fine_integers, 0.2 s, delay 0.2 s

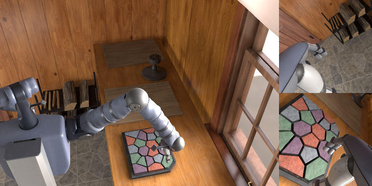R 20 -614 927, -3 -1 -100, 100 2 -3, 70, tips 15 4 125, 24 89 126, 7 89 125, -10 41 65, -21 39 58. L 412 84 946, 0 0 -100, -99 -15 0, 85, tips 15 3 125, 24 -97 125, 6 -97 126, -10 -40 66, -21 -39 59. Base. Camera -881 -299 2143, 75 -15 -64, -20 -98 0
1967,-61411,92650,-21848,-22381,408,7047,1539,369,12474,2395,8941,12553,662,8890,12526,-1023,4062,6500,-2146,3888,5812,41160,8365,94552,-23777,20508,45,8506,1543,332,12458,2407,-9671,12542,648,-9677,12552,-986,-4006,6599,-2131,-3864,5942,0,0,0

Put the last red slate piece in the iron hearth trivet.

3449,-68218,97242,-21933,-22497,159,7052,1547,319,12472,2391,8961,12552,657,8910,12528,-1023,4061,6651,-2134,3893,5889,41157,8355,94560,-23779,20507,52,8532,1549,322,12461,2404,-9690,12539,644,-9696,12552,-994,-3998,6551,-2058,-3875,5887,-5,0,0
